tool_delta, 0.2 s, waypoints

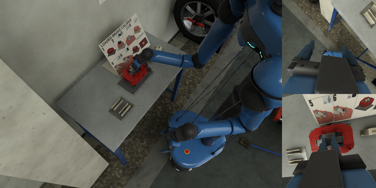R -67 1103 838, -40 87 30, 60 0 80, 17. L 102 1073 280, -48 88 1, 1 0 100, 94. Base. Camera 1274, -2 88 48, 100 2 0

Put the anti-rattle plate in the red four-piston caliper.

R496505500500500500483 L498501497500500500500 B499500500
